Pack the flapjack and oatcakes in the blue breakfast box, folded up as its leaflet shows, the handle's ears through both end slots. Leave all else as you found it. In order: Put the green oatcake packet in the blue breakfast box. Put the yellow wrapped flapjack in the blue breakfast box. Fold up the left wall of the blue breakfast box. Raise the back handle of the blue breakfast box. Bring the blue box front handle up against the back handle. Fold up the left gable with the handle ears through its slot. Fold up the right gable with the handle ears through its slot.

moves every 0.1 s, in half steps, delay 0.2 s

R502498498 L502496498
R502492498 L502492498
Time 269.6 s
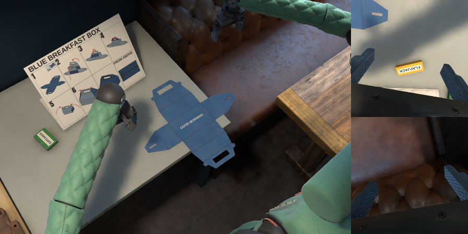C560 R561810528500600500413500450110e682770494 L456802411500600500413500450110e429766289

R502482498e488492502 L502482498e498486512
R502468498e488476502 L502468500e498470512
R502454498e488462502 L504454499e500458514
R504446499e486460502 L504444499e500456514
R502446500e486462502 L502444498e500458514
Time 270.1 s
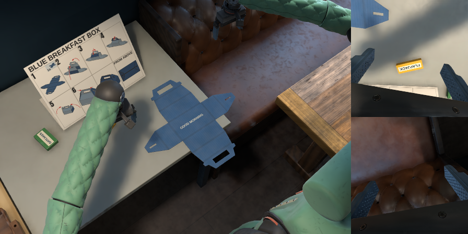C560 R561806528500600500413500450110e682766494 L456797411500600500413500450110e429763288

R502456500e486468502 L502456500e498462514
R502456498e488466502 L502458500e498460514
R502456498e488462502 L502456500e498456514
R502452498e488458502 L504450499e498454512
R504450499e488460502 L505450497e500454512
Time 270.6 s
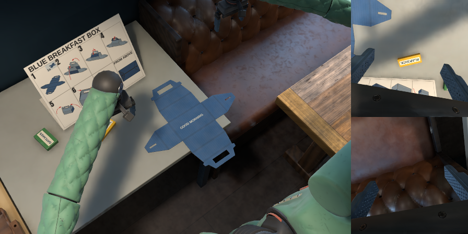C560 R561793528500600500413500450110e682755494 L455785411500600500413500450110e429752289

R504454499e488466502 L502454498e500458512
R502460498e486470502 L502458500e498464514
R502462500e485468504 L504460501e498464514
R502464500e488466502 L504464499e498460512
R502472498e488472502 L502472498e498464512
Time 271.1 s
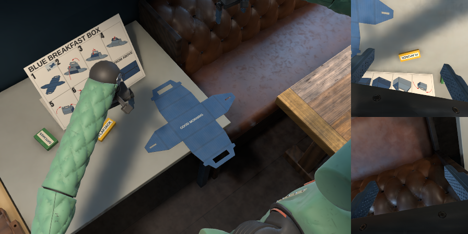C560 R561782528500600500413500450110e682744494 L456773411500600500413500450110e429740289

L502484498
hold
hold
hold
hold
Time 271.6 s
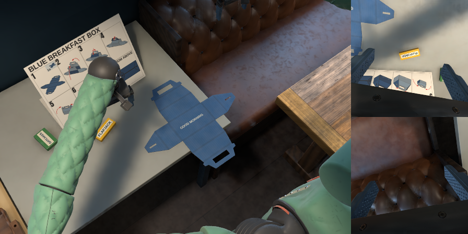C560 R561778528500600500413500450110e683737494 L456769411500600500413500450110e429734288

R492500489500494500500 L492504501502506500500
R475506478500486500497 L475514502502514502500
R450516460500474500500 L451530504504522503500
R431524447500466500497e434516506 L432544509506532501500
R421528439500462500500e424514504 L419552512506536501500
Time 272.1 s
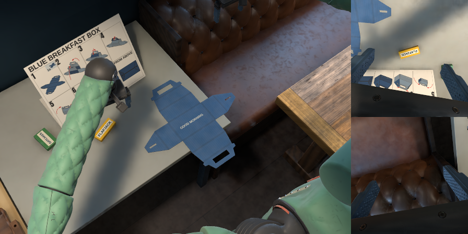C560 R557779525500600500417500444107e680738494 L452772411499600501410500457110e429735288

R419526437500460502500e417512503 L417552511506538503500
R419524437500460502500 L419552512508540503500
R421524437500460500495 L419552512508540503500
R421526437500460500500 L419550512508538501500
R417528434500458502500e408520492 L417552511508540501500e496518514
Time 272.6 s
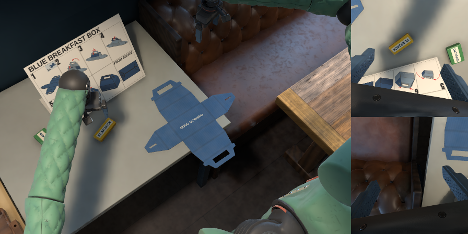C560 R535787509500600500442500419099e663740495 L429787415500600507401501490110e428741284

R417528436500460502500e407516489 L419552512508540501500e497516520
R421526437500460502495e409518486 L421550512508538501500e496512526
R419526435500458500500 L419552512508538499500
R421526437500460500500 L419552512508538499500
R419526437500460502500 L419552512506540499500
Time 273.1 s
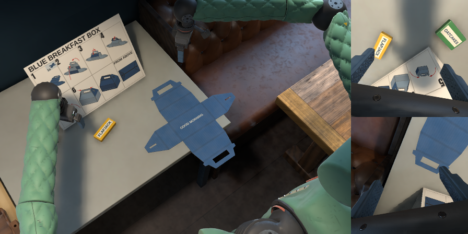C560 R512795492500600499477500403094e642744493 L407802418504599512403501526110e428746285

R417526436500460502495e401522470 L419552512506540499500
R419526437502460502500e400516466 L423550510506538499500
R419526435502460502497e397520461 L428552509506536499500
R419528435500458500500e399528458 L446558506506526499500
R419526437500460500500e398528452 L469556505504516499500e496526548
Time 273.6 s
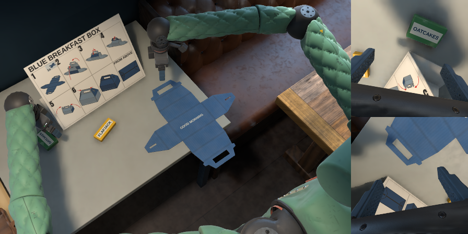C560 R490803475500600500514500401086e619748487 L385817421512598515419501558110e427751293

R419526435500460502500e399526448 L488544502e502526539
R419530435500460502495e398530441 L500532500
R417522436500458502500e399526437 L504506501e498508524
R421524437502460502500e401530432 L504500499e502506525
R419524435502460502500e402524426
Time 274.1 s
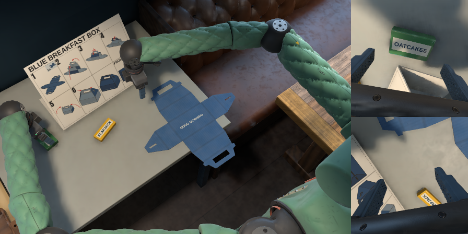C560 R465812457501600499553499415081e592753473 L378830421514598516425500567110e427756299

R421530437500460500495e404530418
R419526439500460500500e403530410
R424528441502462502500e411532411
R443538452502472502500e429534422
R468550473500482502500e451540442
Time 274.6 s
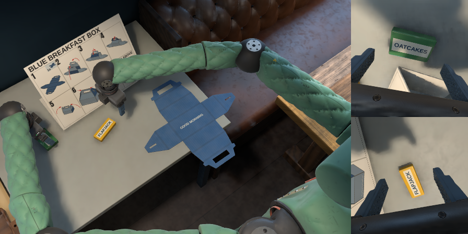C560 R445819442501600499578499437076e574757459 L378830422514598516425500566110e427756299

R486542488
R499530496
R504516501502500500500
hold
hold
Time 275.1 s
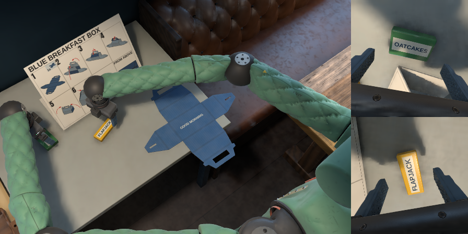C560 R438830436500600499585499447076e565763449 L378830422514598516425500566110e427756299

hold
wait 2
R504496499 L504494499
R506494499 L506492499
hold
hold
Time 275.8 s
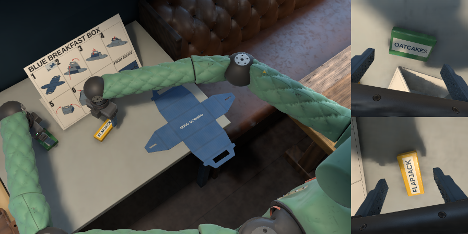C560 R438830436500600500585499447076e565763449 L378830421514598516425500566110e427756299

hold
R502504498 L502504500
R503516496 L502514502
R501534494 L502532502500502502500
R499546494500500502500 L502544502
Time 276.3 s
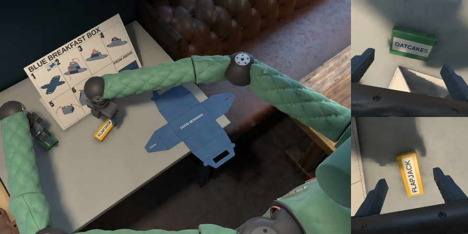C560 R438831436500600500585499447076e565764449 L379831422514598516425500566110e426756299

R501546496 L500544500
R503538496 L500538500
R503524496 L502522500
R502512498 L504512499e499510532
R504504499
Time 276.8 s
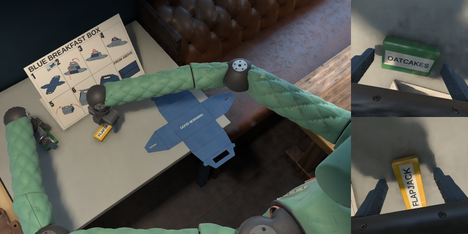C560 R438843436500600499585500447076e564771448 L378842422514598516426500567110e427760301

hold
hold
R502496498500500500460 L502498498500502500469
R502496498500500500460
R502496498500500500460
R502496500500500500479
